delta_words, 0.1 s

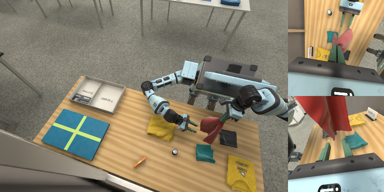R 344 977 351, 87 38 -30, -33 0 -95, 37. L 425 749 319, -20 97 -15, 31 20 93, 2. Base. Camera 1136, -2 84 54, 100 2 0

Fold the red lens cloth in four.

R right 27 down 7 near 8 tipnear 1 tipright 2 close 5 L right 0 close 2 B500500500
